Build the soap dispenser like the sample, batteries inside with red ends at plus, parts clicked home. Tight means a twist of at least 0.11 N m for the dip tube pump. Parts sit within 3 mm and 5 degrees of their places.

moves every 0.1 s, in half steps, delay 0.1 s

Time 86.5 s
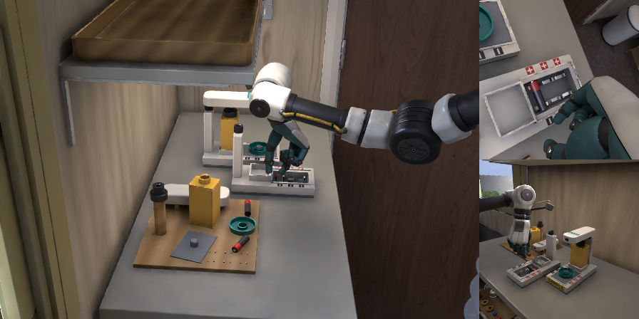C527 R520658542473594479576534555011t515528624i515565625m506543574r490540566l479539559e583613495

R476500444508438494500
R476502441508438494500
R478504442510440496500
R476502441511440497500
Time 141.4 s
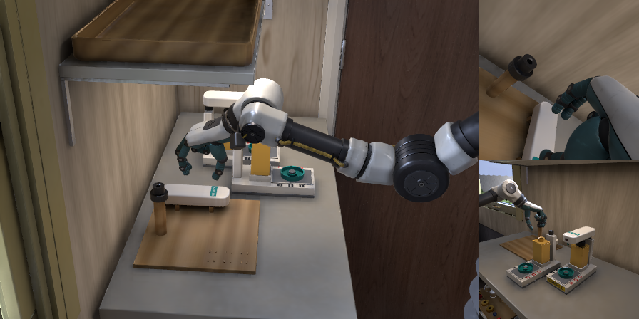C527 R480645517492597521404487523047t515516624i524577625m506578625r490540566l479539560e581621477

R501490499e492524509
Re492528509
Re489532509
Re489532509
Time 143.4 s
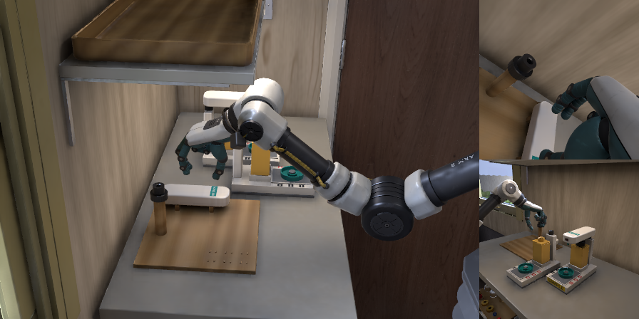C527 R480645517492597521404487523047t515516624i524577625m506578625r490540566l479539560e570643481

R499498496
R491490489501496501500
R478482479503494503500
R456474463504490504500
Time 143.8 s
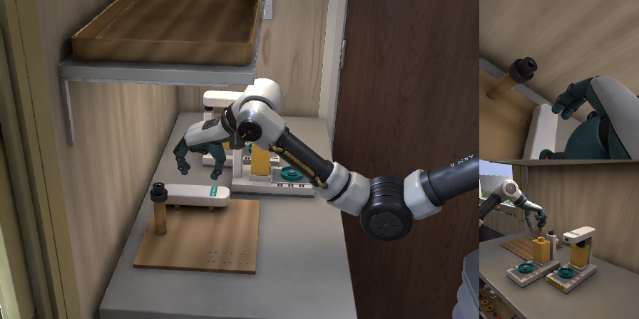C527 R478644516491597521403486522047t515516624i524577625m506578625r490540566l479539560e570643480

R437468450509486506500
R428472445510484507500
R433480446509484508500
R453494460506488506500
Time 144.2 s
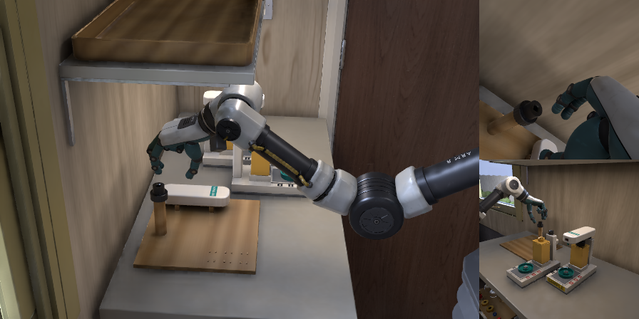C527 R463639505484595526402481510047t515516624i524577625m506578625r490540566l479539560e560635470

R471504475504494504500
R488504489
hold
hold
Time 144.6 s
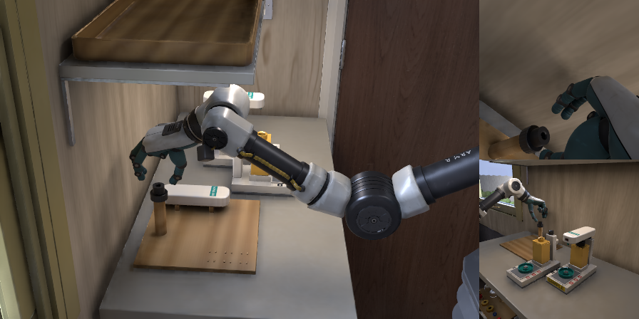C527 R459639502482595527402479507047t515516624i524577625m506578625r490540566l479539560e559633468

hold
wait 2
R503512497
R503526497
R501538499
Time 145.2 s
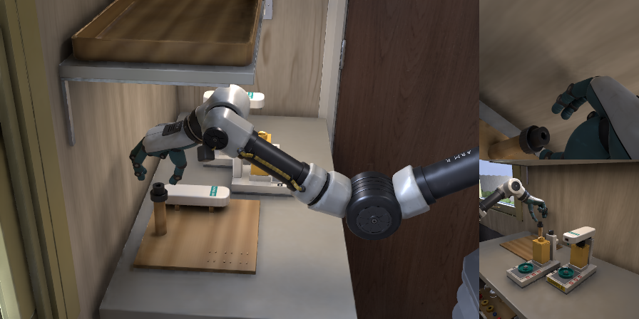C527 R459641502482595527402479507047t515516624i524577625m506578625r490540566l479539560e560635468

R501536499t500505500i500495500m500495500
R503530497
R503518497t500505500i500495500m500495500
Rt500504500i500495500m500495500
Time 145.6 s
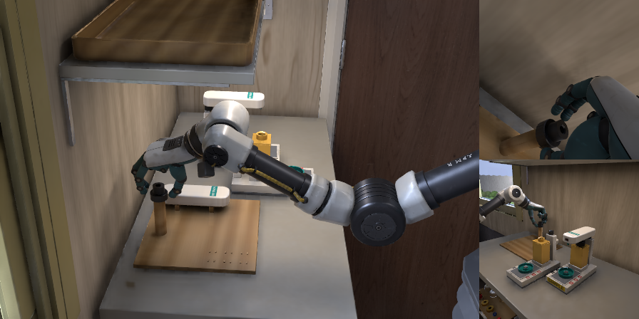C527 R459648502482595527402479507040t515519624i524574625m506574625r490540566l479539560e562637468

R501500499t500504500i500495500m500495500
Rt500504500i500495500m500495500
Rt500499500i500495500m500499500
Rt500504499i500498499m500498499r500500499l500500499
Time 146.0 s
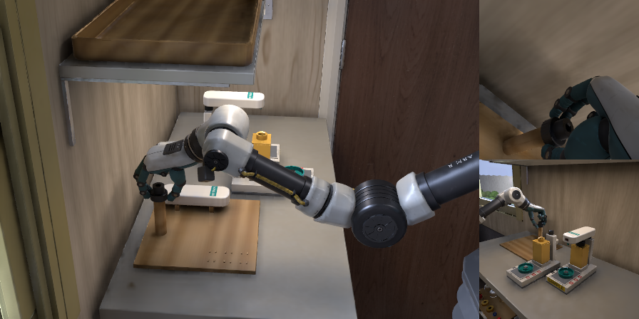C527 R459650502482595527402479507032t515522625i524568626m506569626r490540566l479539560e562638468

Rt501513497i499496498m500495497r500500497l500500498
Rt502520495i499494498m500492497l501500497
Rt501515497i499495499m500494498r500500497
Ri499494499m500493498r500500497l501501497
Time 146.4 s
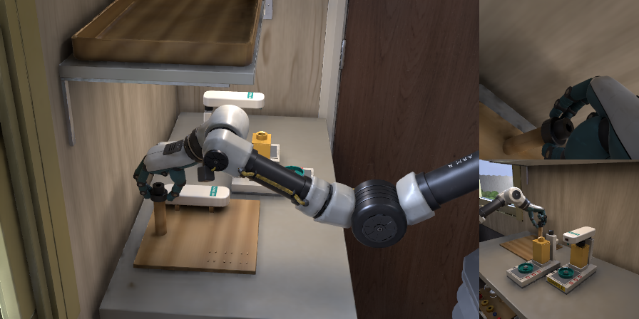C527 R459650502482595527402479507030t515524624i524568625m506569625r490540564l479539558e562638468

R503490497i499493499r500500497
R503482497t501514497r500500497l500500498
R503466497t501515497i499493498r500500497l500500498
R503448497i499493498l500500498
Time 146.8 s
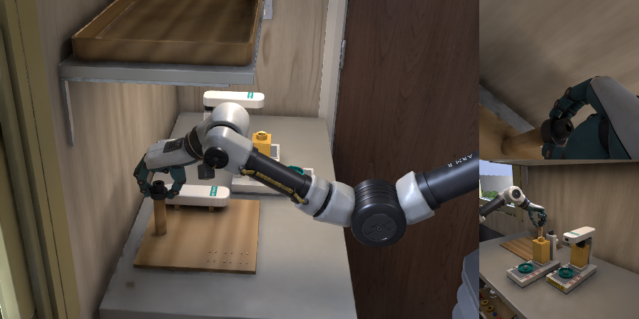C527 R459647502482595527402479507030t515524624i524567625m507569625r490540560l479540554e561637468

R503436497501500504500t501516496m499492498r500501497l500501498
R506430497502500507500l500501498
R514432497500500514500t502517496i499492498
R528436497502500527500m500492497r500501499l500501499
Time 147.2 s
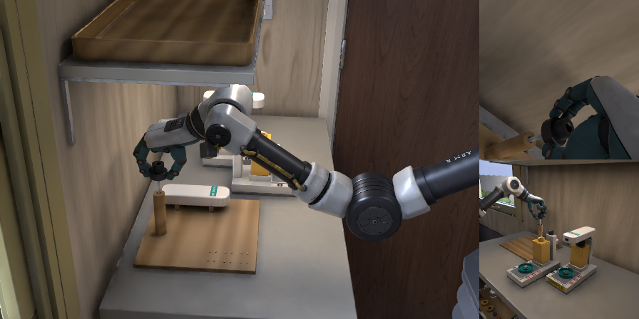C527 R460633502477593527404474507029t515524624i524567625m506569625r490541557l478541552e560634468

R542444496503500534500t502518496m500491497l500501499
R552446498503500537500t502519495i499491498r500502499
R558454515505508527500
R560472539507518513500
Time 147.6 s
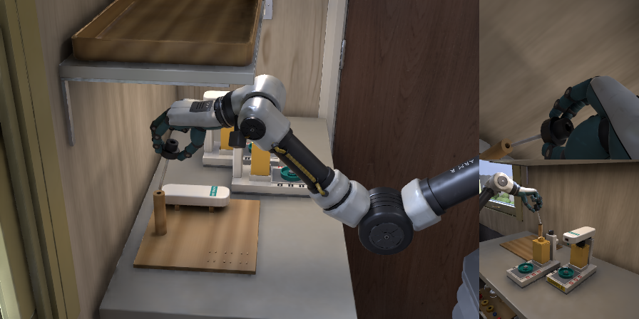C527 R467624502458586529411454506029t515524624i524567625m506568625r490542556l478542551e566642469

R550486546507522501500
R535498536504518499500
R519500518503510500500
R509500506
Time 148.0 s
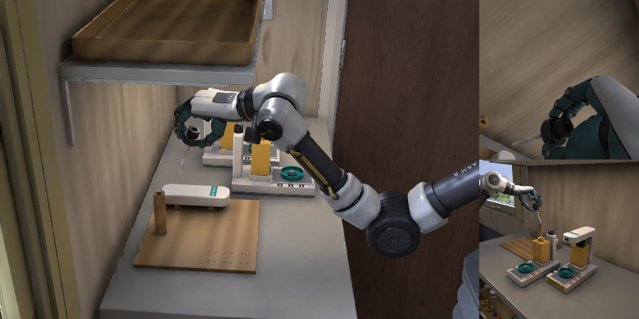C527 R476622510460583538414451516029t515524624i524567625m506568625r490543556l478542551e571647473

R504496499501500499500
hold
hold
hold
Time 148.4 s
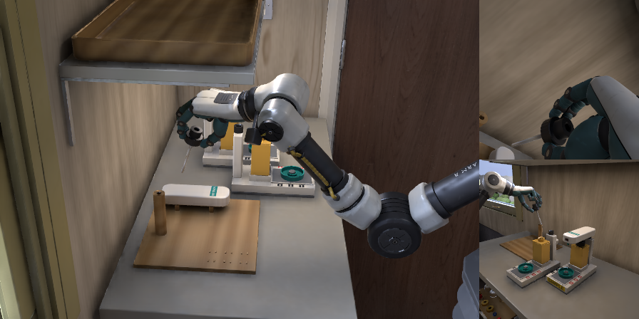C527 R477622511460583539414452516029t515524624i524567625m506568625r490543556l478542551e572647473

R501494499e492506503
Re487510504
Re485514505
R501494499e487512504
R503496497
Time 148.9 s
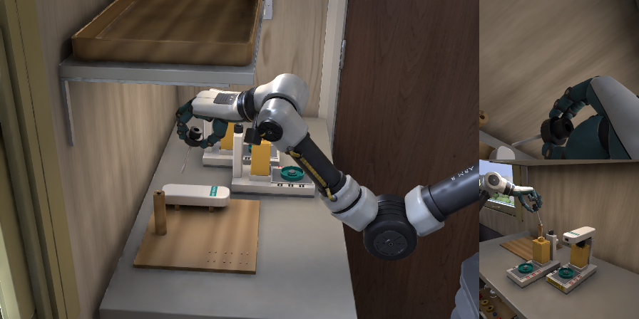C527 R477622511460583539414452516029t515524624i524567625m506568625r490543556l478542551e570649473

hold
hold
hold
hold
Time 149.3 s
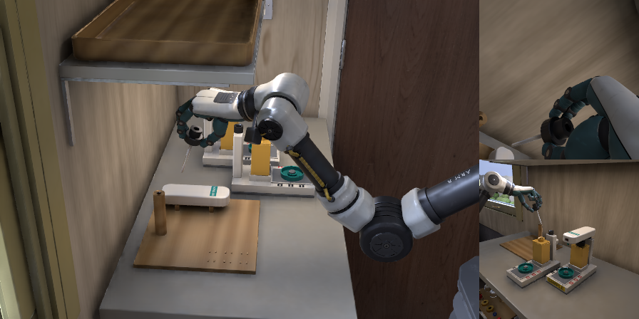C527 R477622511460583539414452516029t515524624i524567625m506568625r490543556l478542551e569650473

hold
B501498493
B502493478
B502488464
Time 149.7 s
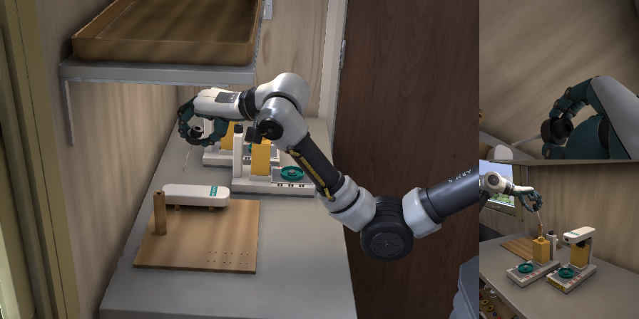C527 R479622516462583540414452519029t515524624i524567625m506568625r490543556l478542551e570650477

B502487462
B502491472
hold
hold
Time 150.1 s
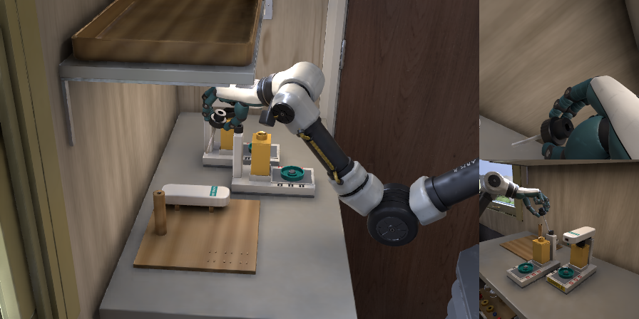C527 R489622534465584542416452526029t515524624i524567625m506568625r490543556l478542551e575650485

hold
hold
hold
hold
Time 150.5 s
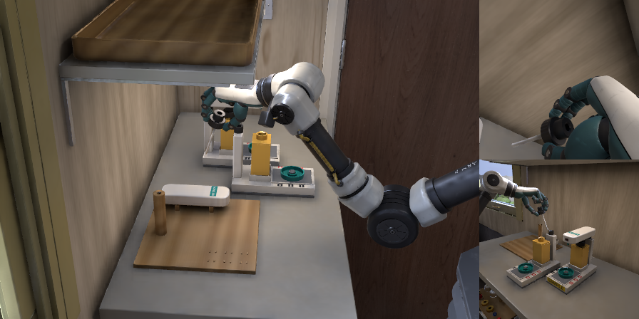C527 R488622531465583543416452525029t515524624i524567625m506568625r490543556l478542551e575650485

hold
Rt500519495
hold
hold
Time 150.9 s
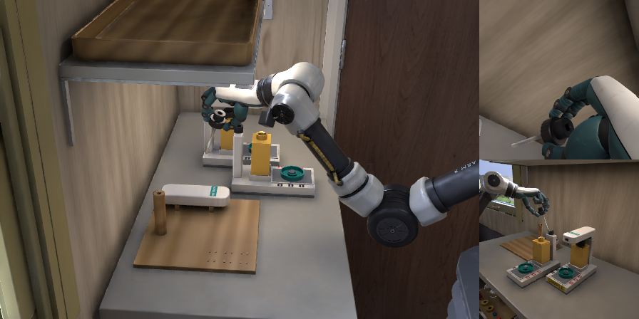C527 R488622532465583543416452525029t514524624i524567625m506569625r490543556l478542551e575650485

R513490507499498496500
R526484519496496493500
R544474537493494487500
R559464551490492482500
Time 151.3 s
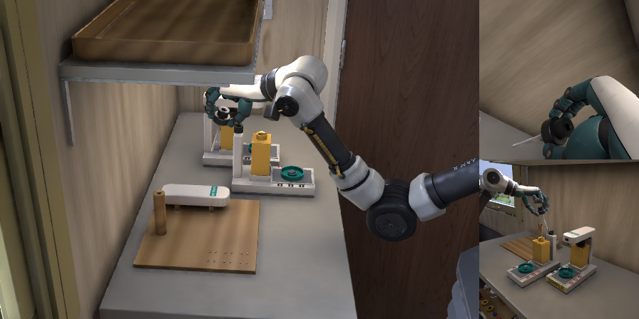C527 R491621535467585540414455525029t514524624i524567625m506569625r490543556l478542551e576649489

R567458560487490479500
R569460561485490478500
R563470561485490478500
R556480557487492479500t503519495i498490497
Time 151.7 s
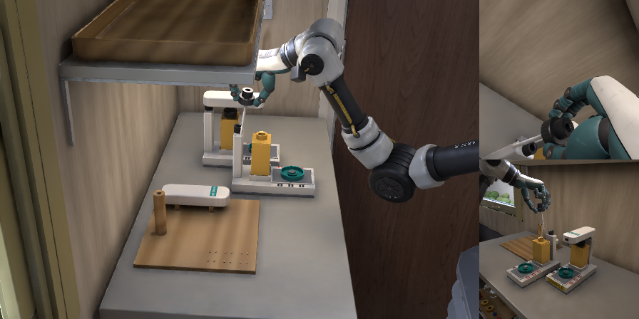C527 R507613549480594529406473522029t514524624i524567625m506569625r490543556l478542551e584637515

R542492543491494483500
R526498525496496490500
R513500510
hold
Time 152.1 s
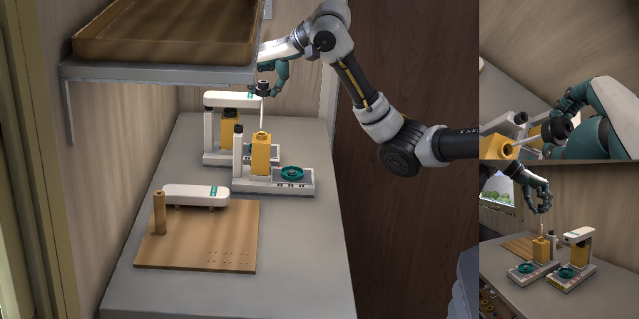C527 R513613556487596524404482520029t515524624i523567625m506568625r490543556l478542551e589632523

R501496499500500500500
hold
hold
R501506496
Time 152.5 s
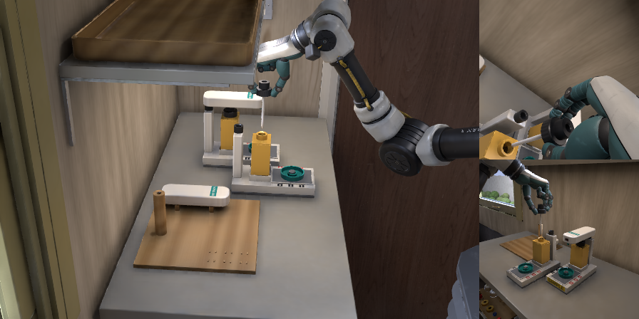C527 R513613556487596524404482520029t515524624i523567625m506568625r490543556l478542551e589632523

R501518496
R501536499
R501550499
R501560499
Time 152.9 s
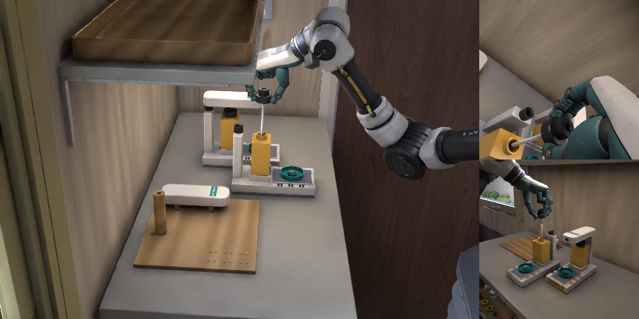C527 R513619556487596524404482520029t515524624i523567625m506568625r490543556l478542551e592634523

R500562497
R501560496
R501554496
R503538497
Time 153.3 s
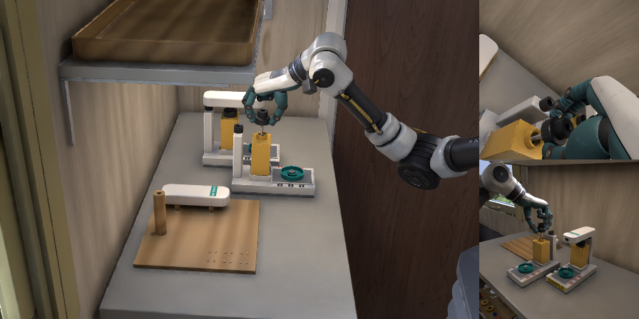C527 R513634556487596524404482520029t515524624i523567625m506568625r490543556l478542551e601642523

R501522499
R501508499
hold
hold
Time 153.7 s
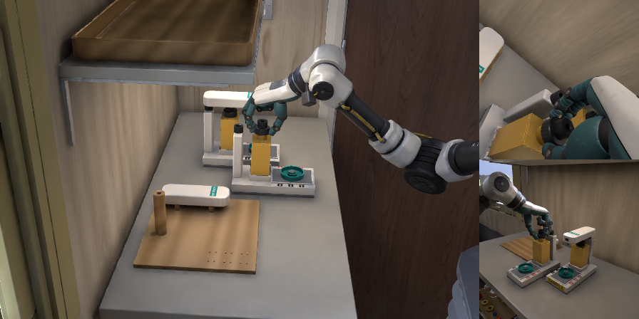C527 R513638556487596524404482520029t515524624i523567625m506568625r490543556l478542551e603643523

hold
R500502497501500499500
R500506497
R501508496503500500500t501519495m501491497
R503508497
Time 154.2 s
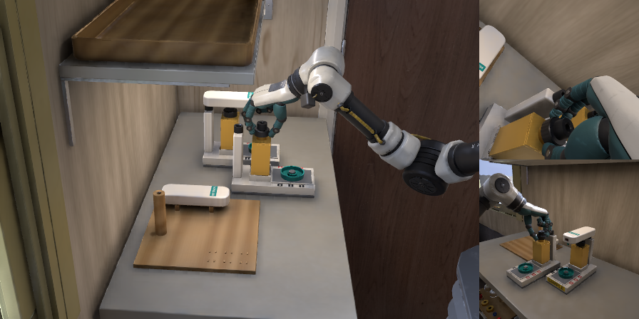C527 R513639556488596525403483520029t515524624i523567625m506568625r490543556l478542551e603644522

hold
hold
hold
R501498499496494496500t500510498i499495499m500496499
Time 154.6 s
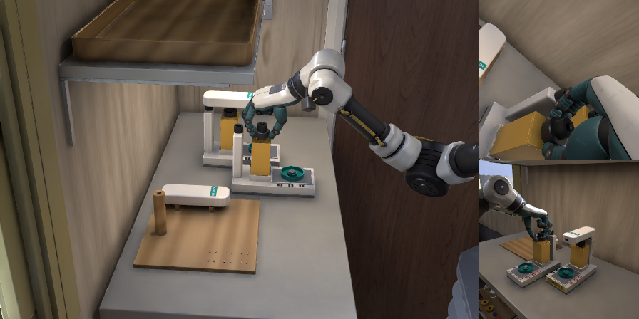C527 R513640556488596526404482519029t515524624i523567625m507569625r490543556l478542551e604644522

R500494500490484493500t500501500i500500501m500500501
R500484503483466486500t500498500i500502500m500502500
R499476504473450479500t500496500i500504500m500504500
R497468506468442475500i500504499m500504499
